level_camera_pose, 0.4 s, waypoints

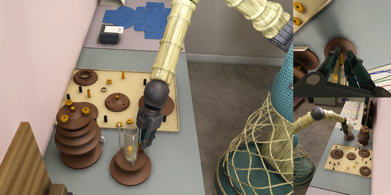R 27 844 648, -16 98 -14, 67 0 -75, 24. Base. Camera 1765, 3 69 73, 100 -5 0
R507711412484598486567500425024 B500500500

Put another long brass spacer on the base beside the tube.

R506671412484598486567500425024
